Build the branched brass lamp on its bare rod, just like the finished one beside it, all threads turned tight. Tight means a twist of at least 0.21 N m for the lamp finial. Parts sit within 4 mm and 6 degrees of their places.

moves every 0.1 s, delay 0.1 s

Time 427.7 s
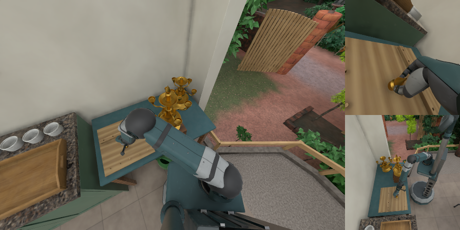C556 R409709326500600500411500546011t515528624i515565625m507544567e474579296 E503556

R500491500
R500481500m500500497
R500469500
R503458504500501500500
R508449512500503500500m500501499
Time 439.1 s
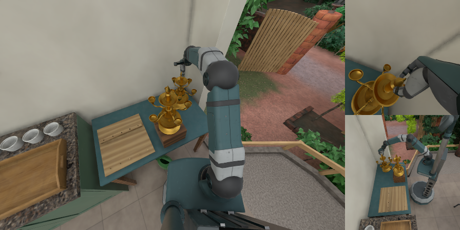C556 R518634435499600500489500599018t513524624i517569626m507545570e536556323 E503556

Rt485507500i513493500
Rt492508499i508492499
Rt501510499i500491498
Rt508512499i494489497
Rt509511499i493489497
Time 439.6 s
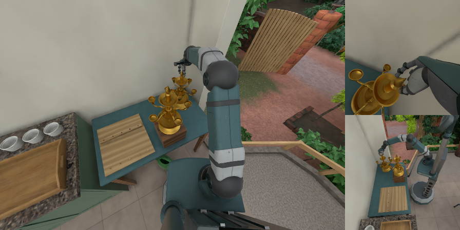C556 R518634435499600500489500599002t501535624i530559625m507545570e536556323 E503556

Rt509506500i494492498
Rt510506499
Rt511506499i495492497
Rt511507498i494492496
Rt512507497i493492496
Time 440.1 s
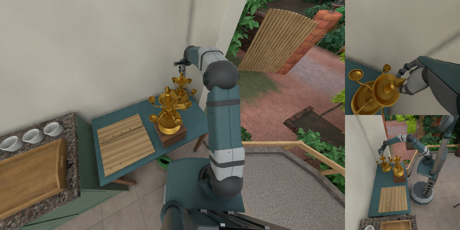C556 R518634435499600500489500599006t504532624i526561626m507545570e536556323 E503556

Rt512508497i493491496
Rt512510497i494490497
Rt510511497i496489497
Ri498489497
Rt503498500i498502500
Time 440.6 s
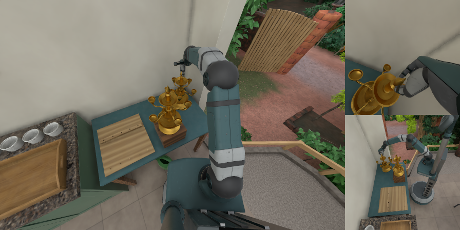C556 R518634435499600500489500599011t514528624i516565626m507545570e535556323 E503556

Rt501495500i499505500
Rt499496500i501504500
Rt494498500i506502500
Rt488502500i512497500
Rt485506500i514494500
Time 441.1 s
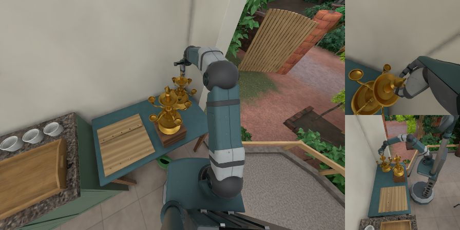C556 R518634435499600500489500599017t509524625i522568626m507545570e536556323 E503556

Rt489508499i510492499
Rt497509499i503492499
Rt505511499i496490498
Rt509512499i493488497
Rt510507500i494491498
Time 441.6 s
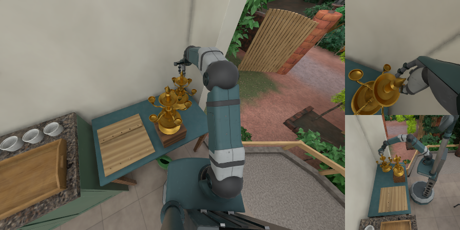C556 R518634435499600500489500599002t501535624i530559625m507545570e536556323 E503556

hold
Rt511506499i495492497
Rt511506498i494492496
Rt511507498i493492496
Rt512508497i493491496
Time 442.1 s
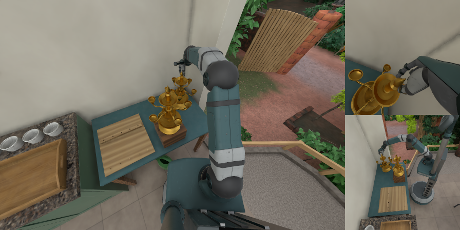C556 R518634435499600500489500599007t505531624i524562626m507545570e536556323 E503556

Rt512509497i494490496
Rt511510497i495489497
hold
Rt503499500i497501500
Rt502496499i499504499
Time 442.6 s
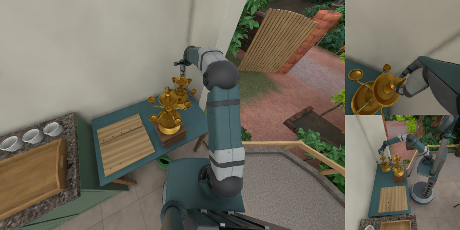C556 R518634435499600500489500599011t514528624i516565626m507545570e535556323 E503556

Rt501495499i500504499
Rt497497500i504503500
Rt490501500i510500500
Rt485505500i514495500
R500500500t486508500i513493500
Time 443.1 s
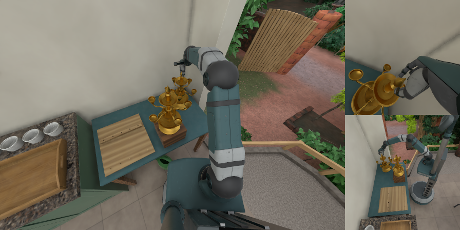C556 R518634435499600500489500599017t508525624i523568625m507545570e536556323 E503556

Rt494508500i506492500
Rt502510500i498490499
Rt508512499i493488497
Rt511508499
Ri495492497
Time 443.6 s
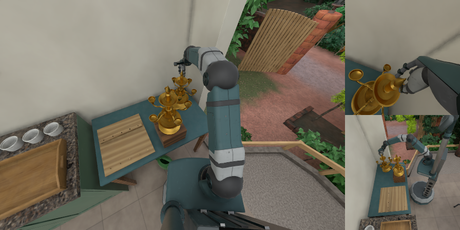C556 R518634435499600500489500599002t501535624i529559625m507545570e536556323 E503556

Rt510506499i495492497
Rt510506499i494492497
Rt511507498i493492496
Rt512508497i493492496
Rt512509497i493491496
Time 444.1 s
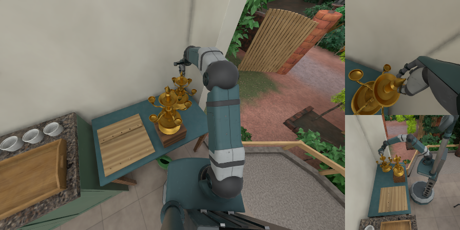C556 R518634435499600500489500599007t506531624i524562626m507545570e536556323 E503556

Rt511510497i494490497
Rt510511497
Rt504500500i497500500
Rt502497500i498502500
Rt501495499i499504499
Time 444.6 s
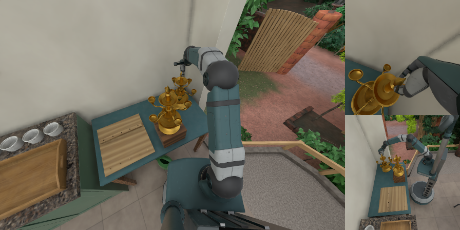C556 R518634435499600500489500599013t514527625i516566626m507545570e535556323 E503556

Rt499497499i502503499
Rt493499500i508501500
Rt487504500i513497500
Rt485507500i514493500
Rt490508500i509492500
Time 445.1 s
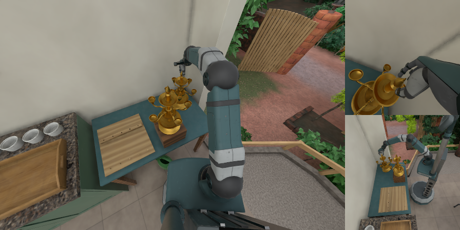C556 R518634435499600500489500599013t503527624i528565625m507545570e536556323 E503556

Rt499509500i501491499
Rt507511499i495489498
Rt510512499i493489497
Rt509507500i494492498
Rt510506499
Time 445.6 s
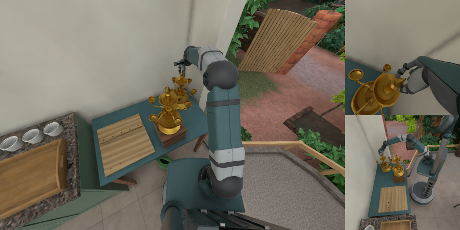C556 R518634435499600500489500599002t501535624i529559625m507545570e536556323 E503556

R501501500t510506499i494492497
Rt511506498i494492496
Rt511507498i493492496
R501501500500500500500t512509497i494491496
Rt511510497i494490497
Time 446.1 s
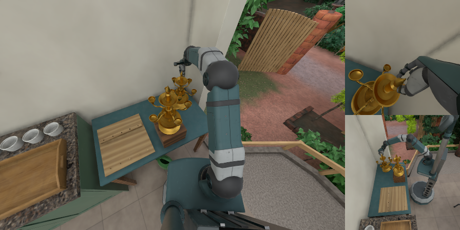C556 R518634435499600500489500599009t508530624i522563626m507545570e536557323 E503556

Rt510511496i495490496
Rt509512496
Rt503499500i497501500
Rt501496500i499504500
Rt500496500i501505500
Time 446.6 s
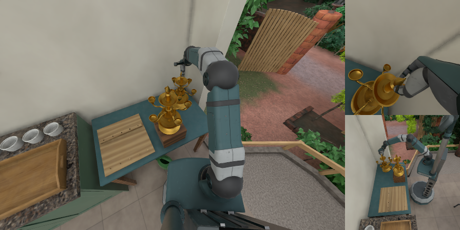C556 R518635435499600500489500599014t514526624i515566626m507545570e536557323 E503556

Rt495497500i505503500
Rt489501500i511499500
Rt485506500i514494500
Rt487508500i512492500
Rt496509499i505492499
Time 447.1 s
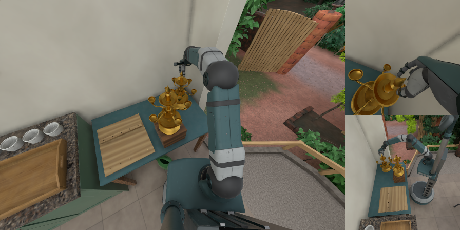C556 R518635435499600500489500599011t500528625i530564626m507545570e536557323 E503556

Rt504511499i497490498
Rt509512499i493488497
Rt510507500i494491498
hold
Rt510506499i494492497
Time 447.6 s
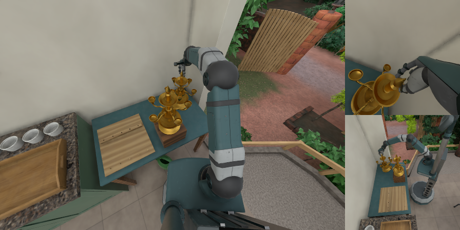C556 R518634435499600500489500599002t502535624i529559626m507545570e536557323 E503556

Rt511506498i494492496
Rt512506497i493492496
Rt512508497i493492496
R500500499t512509497i493491496
Rt511510497i495490497
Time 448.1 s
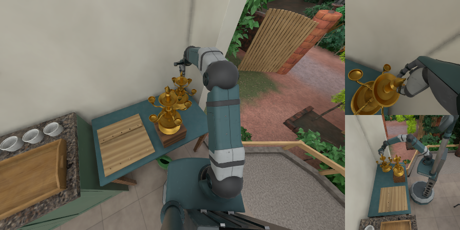C556 R518635435499600500489500599009t508530624i521563625m507545570e535557323 E503556

Rt510511497i497489497
Rt504499500i497500500
Rt503497500i499503500
Rt502495500i500504500
Rt498497500i503503500
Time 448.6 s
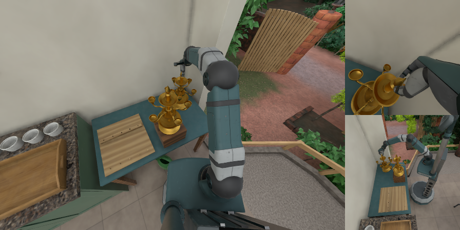C556 R518635435499600500489500599015t515526624i515567626m507545570e536556323 E503556

Rt491500500i508500500
Rt486504500i513496500
Rt486507500i514493500
Rt492508499i508492499
Rt501510499i500491498
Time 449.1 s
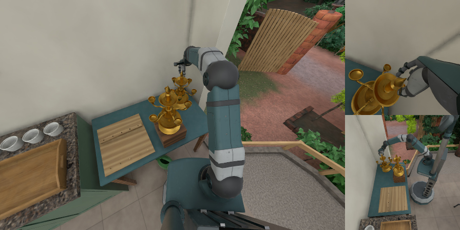C556 R518635435499600500489500599011t500528624i531564626m507545570e536556323 E503556

Rt507512499i494489497
Rt509511499i493489497
Rt509506500i494492498
Rt510506499
Rt510506499i494492497
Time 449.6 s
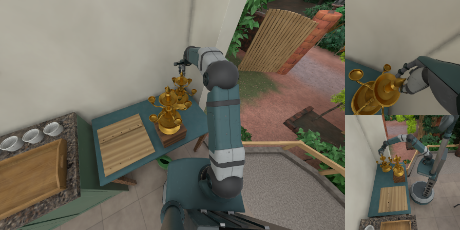C556 R518634435499600500489500599003t502534624i528560625m507545570e536556323 E503556

Rt511507498i494492496
Rt512508497i493492496
Rt512509497i493491496
Rt512510497i494490497
Rt510511497i496489497
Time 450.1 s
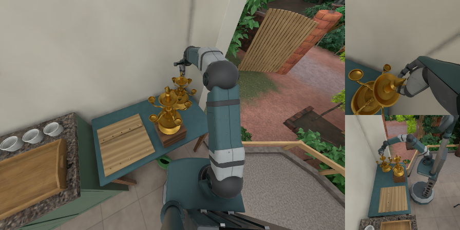C556 R518635435499600500489500599011t511529624i518564625m507545570e535556323 E503556

hold
Rt502498500i498502500
Rt501495500i500504500
Rt499495500i501504500
Rt494498500i506502500
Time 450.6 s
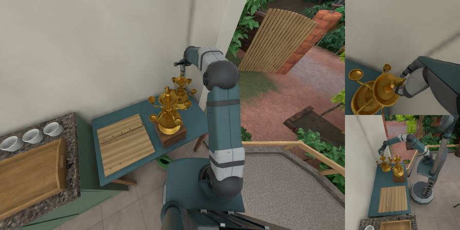C556 R518635435499600500489500599016t515525624i515567626m507545570e536556323 E503556

Rt488502500i512498500
Rt485507500i514494500
Rt489508499i510492499
Rt497509499i503491499
Rt505511499i496489498
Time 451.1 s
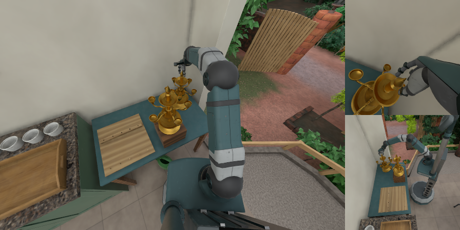C556 R518635435499600500489500599008t499530624i531562625m507545570e536556323 E503556

Rt509512499i493488497
Rt510507500i494491498
Ri495492497
Rt510506499i494492497
Rt511506498i494492496
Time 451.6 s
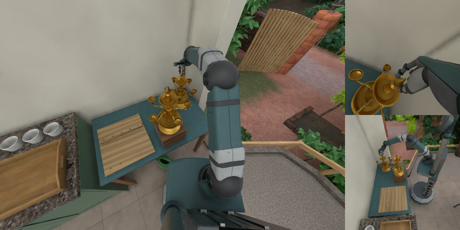C556 R518634435499600500489500599003t502534624i528560626m507545570e535556323 E503556

Rt511507497i493492496
Rt512508497i493491496
Rt512509497i494490496
Ri495490497
Rt509512497
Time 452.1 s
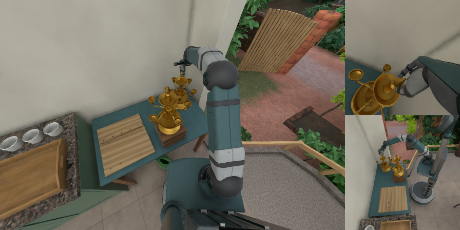C556 R518635435499600500489500599011t512528624i518564626m507545570e535557323 E503556

Rt503499500i497501500
Rt502496500i499504500
Rt501495500i500504500
Rt497497500i504503500
Rt490501500i510499500
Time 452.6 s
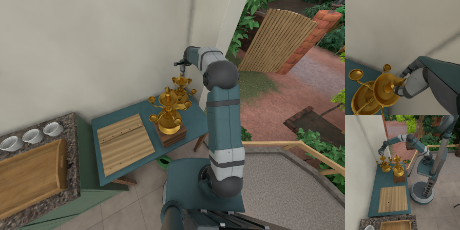C556 R518635435499600500489500599017t515524624i516568626m507545570e536556323 E503556

Rt485505500i513495500
Rt486508499i512493499
Rt494509499i506492499
Rt503510499i499490498
Rt508512499i494488497
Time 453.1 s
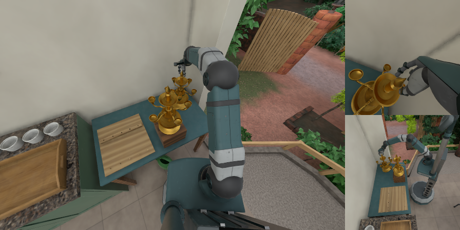C556 R518635435499600500489500599005t499532624i531561625m507545570e536556323 E503556

Rt510507500i494491498
Rt509506500
Rt510506499i495492497
Rt510506499i494492497
Rt511507498i493492496
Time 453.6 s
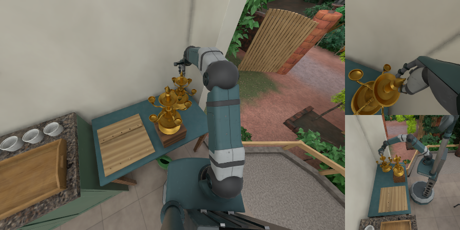C556 R518634435499600500489500599004t503533624i528560626m507545570e535556323 E503556

Rt512507497i493492496
Rt512509497i493491496
Rt511510497i494490497
Rt510511497i496489497
Rt505499500i497500500
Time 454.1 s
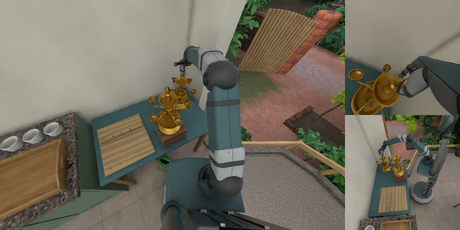C556 R518635435499600500489500599011t511529624i518564626m507545570e535556323 E503556

Rt503497500i499502500
Rt501495500i499504500
Rt499497499i502503499
Rt492499500i507501500
Rt487504500i513497500
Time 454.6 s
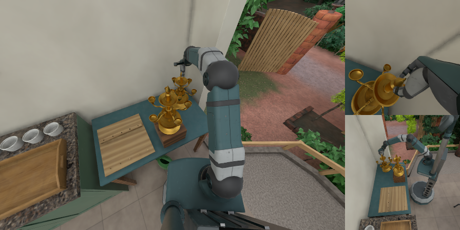C556 R518635435499600500489500599017t514524624i517568625m507545570e536556323 E503556

Rt485507500i513494500
Rt491508500i509492500
Rt499509500i501491499
Rt506511499i495489498
Rt509512498i493488496
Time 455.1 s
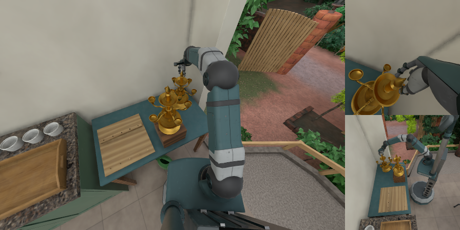C556 R518635435499600500489500599002t501534624i530559625m507545570e536556323 E503556

Rt510507499i495491497
Rt510506499i495492497
Rt510506499i494492497
Rt511506498i493492496
Rt511507498i493492496
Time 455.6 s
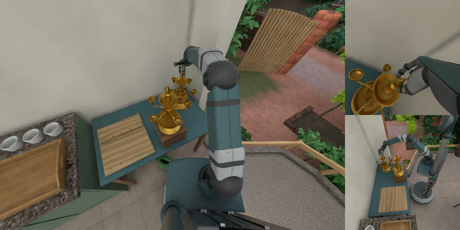C556 R518635435499600500489500599005t503533624i527561626m507545570e536556323 E503556

Rt512508497i493491496
Rt512510497i494490497
Rt511511497i496489497
Ri498489497
Rt503499500i498501500
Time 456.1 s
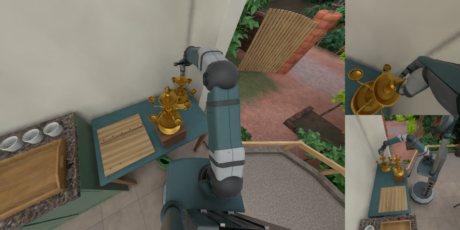C556 R518635435499600500489500599011t514528624i516565626m507545570e535556323 E503556

Rt502496499i499504499
Rt500495499i500504499
Rt495497500i505502500
Rt489501500i511499500
Rt485506500i514495500
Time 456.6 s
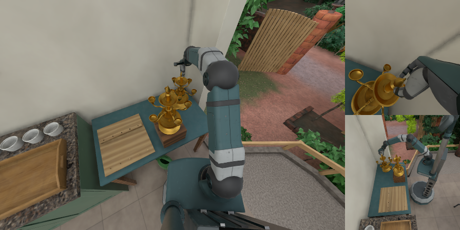C556 R518635435499600500489500599018t510524624i521568625m507545570e536556323 E503556

Rt487508500i512493500
Rt495509500i504492500
Rt504511499i497490498
Rt509512499i493488497
Rt510507500
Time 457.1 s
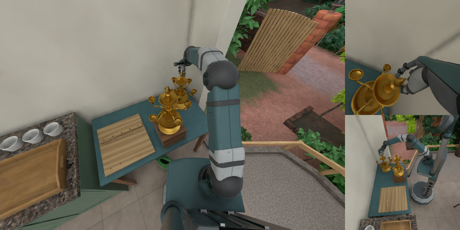C556 R518635435499600500489500599002t501535624i530559625m507545570e536556323 E503556

Rt510506500i495492498
Rt510506499i495492497
Rt511506498i494492496
Rt511507498i493492496
Rt512508497i493491496
